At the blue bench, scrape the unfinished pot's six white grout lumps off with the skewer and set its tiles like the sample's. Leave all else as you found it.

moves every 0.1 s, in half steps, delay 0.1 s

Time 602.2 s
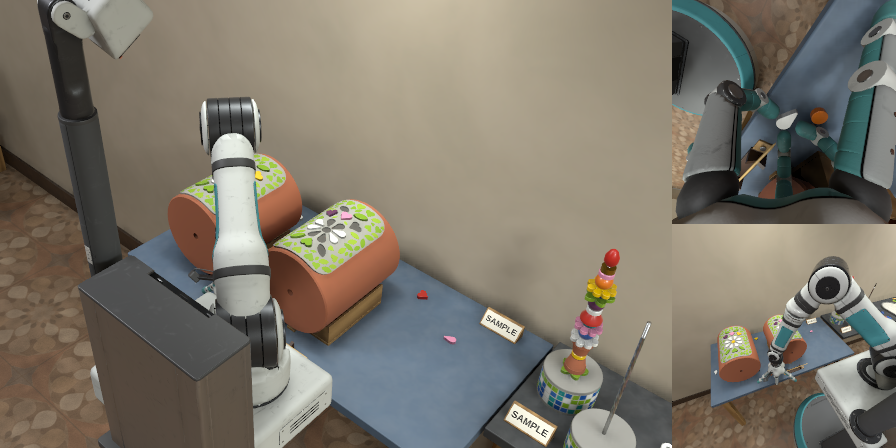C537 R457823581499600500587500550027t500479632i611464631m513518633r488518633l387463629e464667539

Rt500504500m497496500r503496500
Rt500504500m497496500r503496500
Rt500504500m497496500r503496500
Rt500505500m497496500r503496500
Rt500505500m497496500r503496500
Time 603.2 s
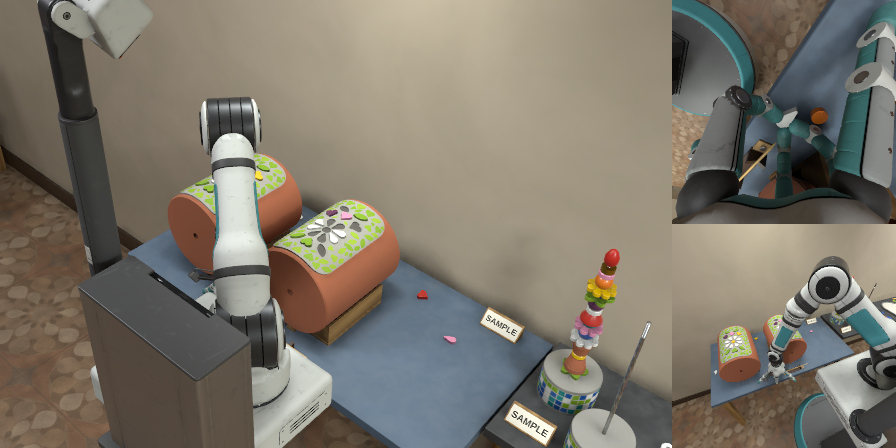C537 R457823581499600500587500550013t500485632i608465634m508511633r492512633l391465632e464667539

Ri502499498l498499498
Rt500504498i502499498r502496498l498499498
Rl498499498
Rl498500498
Rl498500498
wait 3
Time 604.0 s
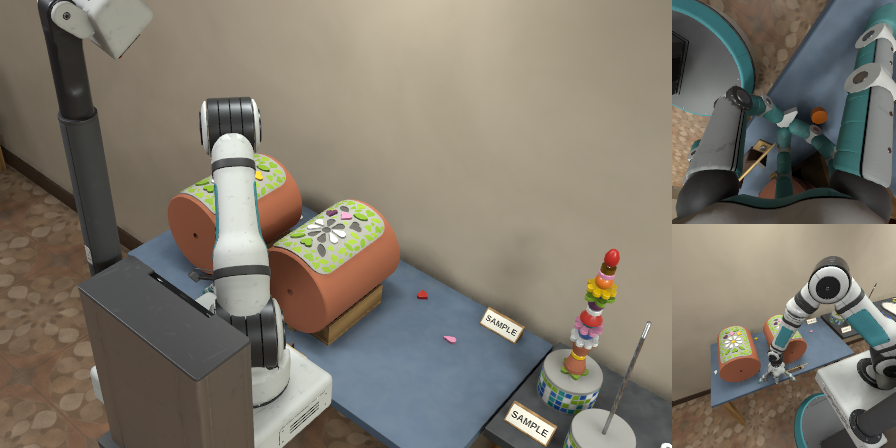C537 R457823580499600500587500550013t500485633i608465634m508512633r492512633l390464630e464667539

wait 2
R500498500
R498492501
R494480502
R491466502
R486442493499498498500
R486420483496498498500
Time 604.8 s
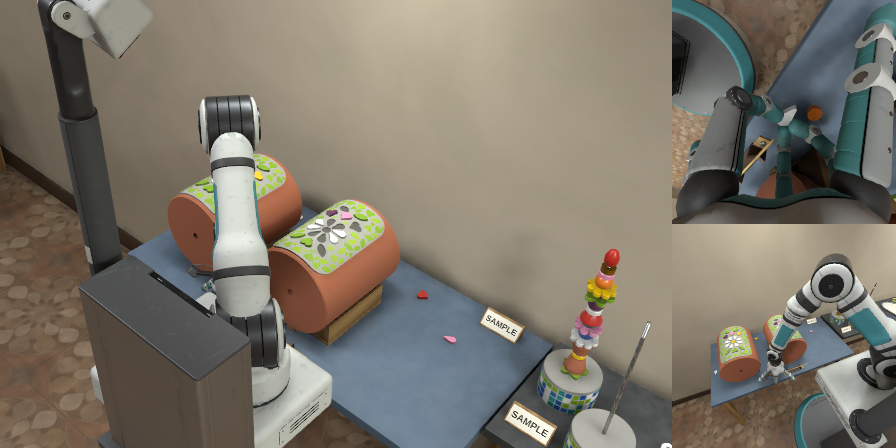C537 R456819581499600500587500550012t500485633i608465634m508511633r492511633l390464630e464665537

R494398477493500498500
R505384478494504499500
R519378482496512501500
R529378488497520503500
R543382495500528503500
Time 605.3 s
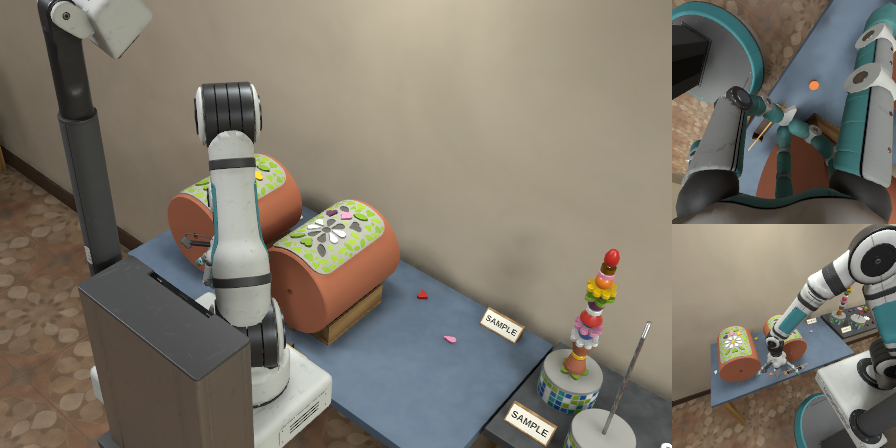C537 R455792577500600497588501547012t500485633i608465634m508511633r492511633l390464630e467649517

R557386502500536503500
R573398509501546504500
R587414516504552505500
R599436519505556503500
R608456520503558503500
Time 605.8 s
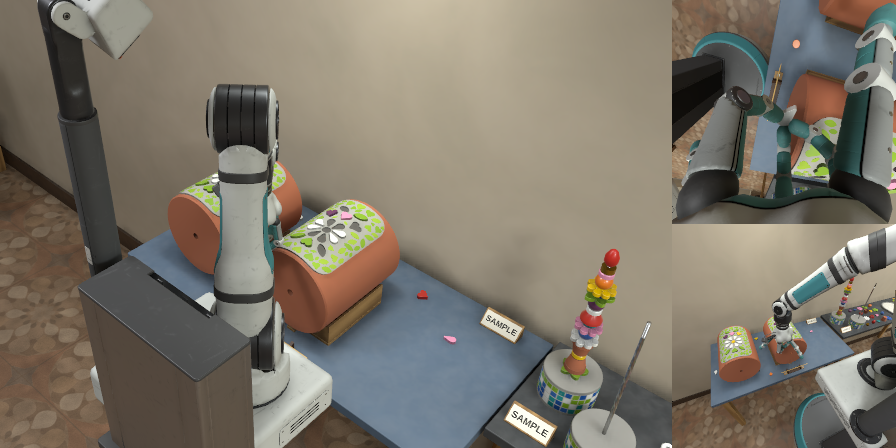C537 R472764578495600499599505513012t500485633i608465634m508511633r492511633l390464630e475640498

R613474517503558503500
R611486514504554505500
R594494510504546502500
R574500504503534500500
R545500501503522500500
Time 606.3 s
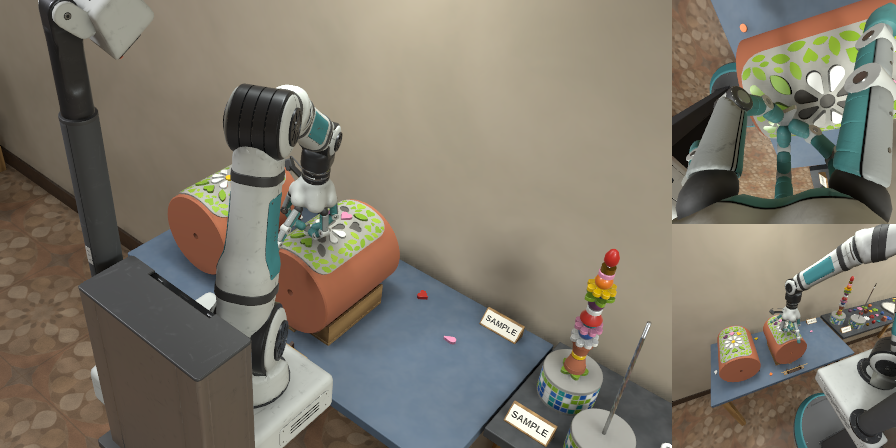C537 R500757583492600505593510464012t500485633i608465634m508511633r492511633l390464630e482640497

R523500499503512500500
hold
hold
hold
hold
hold
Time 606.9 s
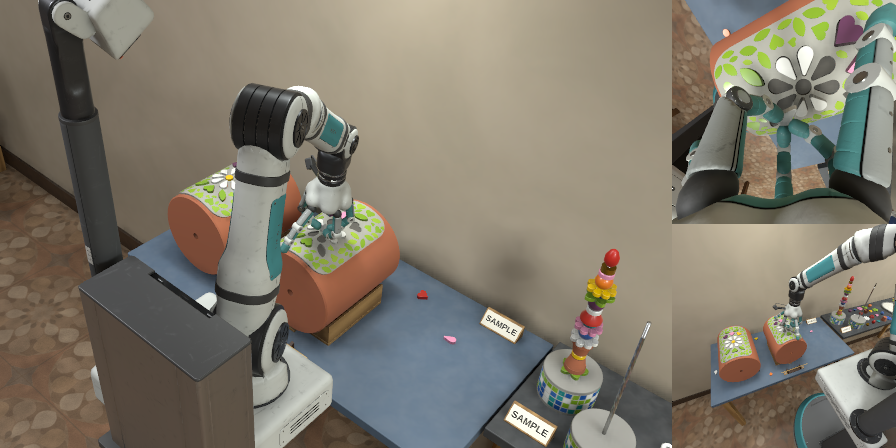C537 R506758584492599508588510454012t500485633i608465634m508511633r492511633l390464630e484640498

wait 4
R500502500500502500500
R500508500498506501500
R500516500498508501500
R498518501498506501500
R497518500500504500500
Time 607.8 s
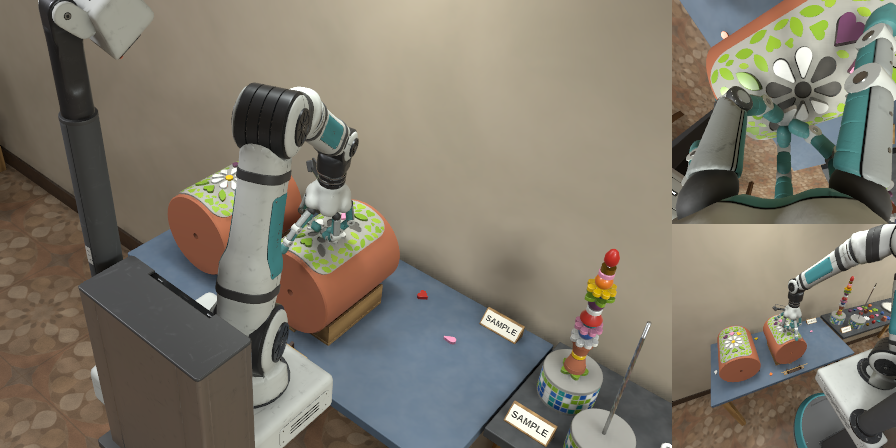C537 R506761585492599507586510450012t500485633i608465634m508511633r492511633l390464630e484641500

R499516498
R500512497
R500506497
R502502499
R503502500
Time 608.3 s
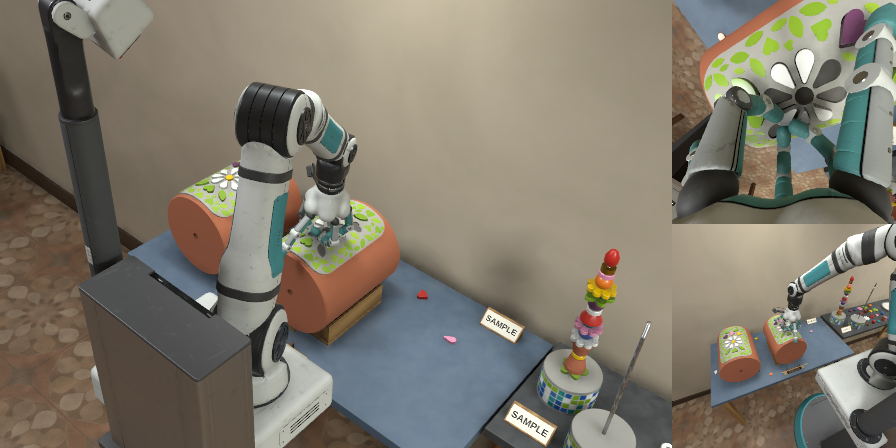C537 R506764585492599507586510449012t500485633i608465634m508511633r492511633l390464630e485642502

R503500497
R503500495
R499498493
R498498494
R497498497l499499499
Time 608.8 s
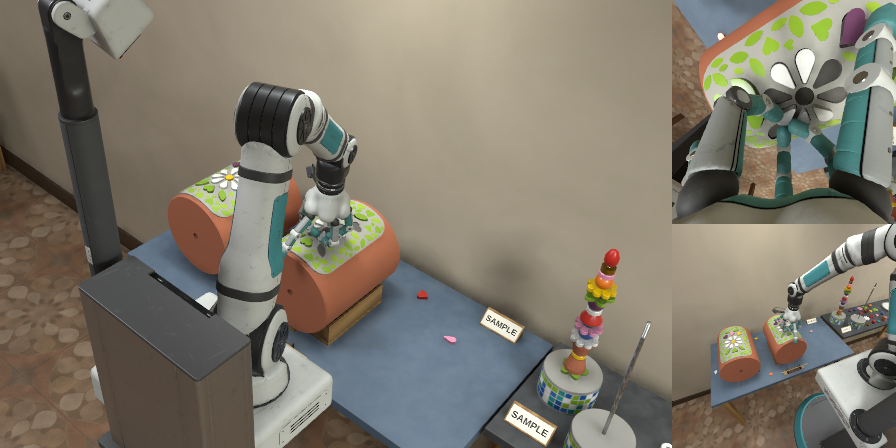C537 R506764585492599507586510449012t500485634i608465634m508510633r492511633l390464630e485642502

R497498500
R499498498
R502498499
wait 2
Rt500502499i501500499m499498499r501498499
Rt500499500i501500500m500499500r500499500
R500496497m500501500r500501500
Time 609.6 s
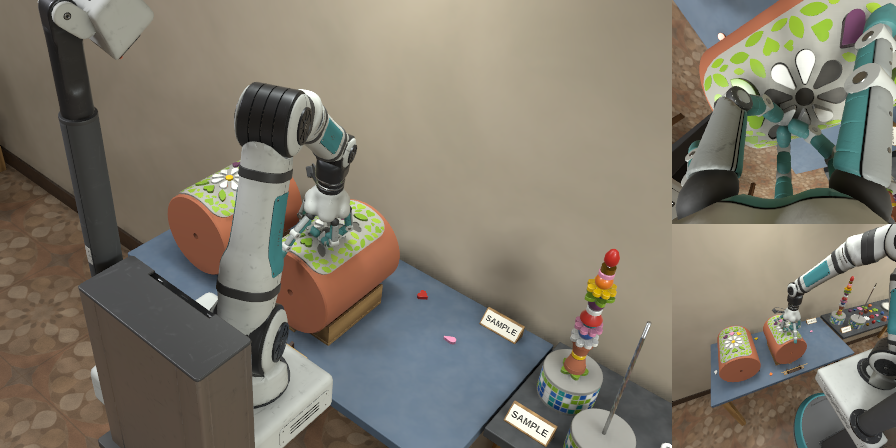C537 R506764585492599507586510449012t500485634i607465634m508511633r492511633l389464630e485642502

Ri501500499m501501500r499501500
R500498497t500498500m501502500r499502500
Rt500497500i501499499m502503500r498503500
Ri503499497m503504500r498504500l499500500
Rt500498499i504499496r498503499
hold
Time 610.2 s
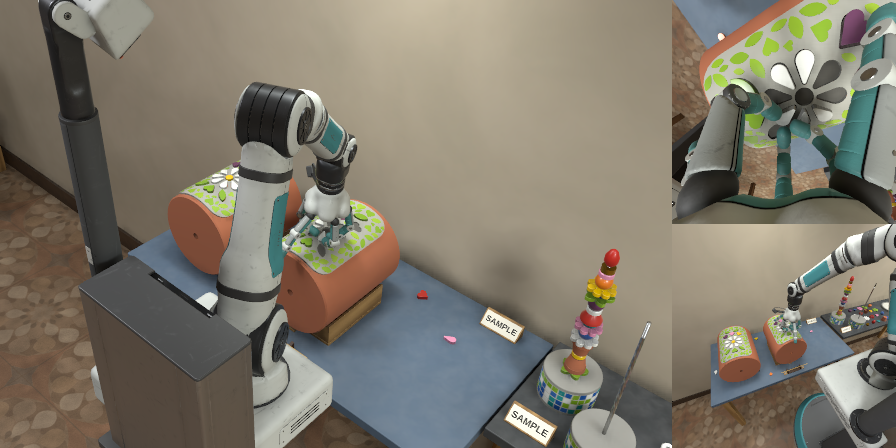C537 R506764585492599507586510449018t500482633i608465633m509513633r490514633l388463629e485642502

Ri503499497
R500494497
R502488496
R502488496
hold
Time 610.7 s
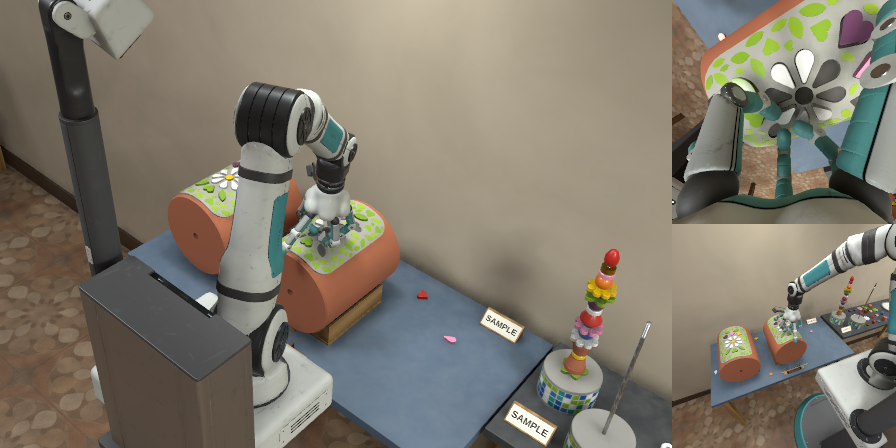C537 R506763585492599507586510449022t500481633i612464629m511515633r489515632l388464630e485642501

hold
R500498497
hold
R500496500t500503500m498497500r502497500
R498494504t500505500m497496500r503496500
R498496504m497496500
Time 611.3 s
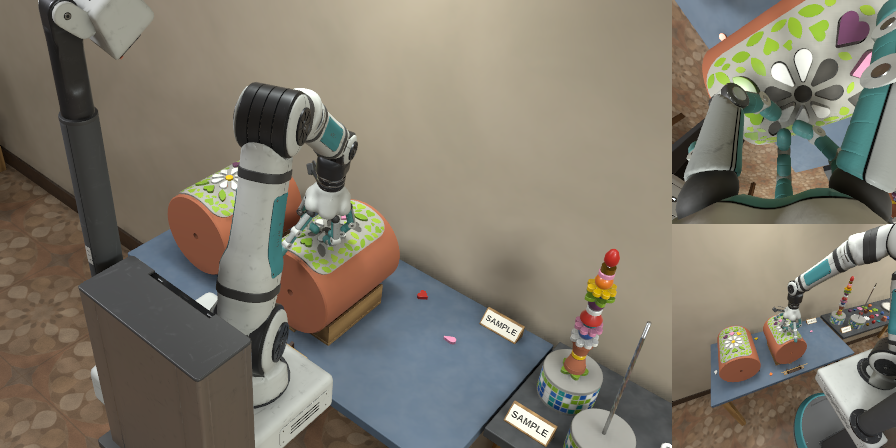C537 R506762585492599507586510449020t500482633i612464629m510514633r490514633l388464630e485641501

R498498501t500505500m497495500r503496500
R499504498t500505500m497495500r503496500
R499508498t500505500m497495500r503496500
R499512498t500505500m496495499r503496500
R499512498t500505500m496495501r503496500
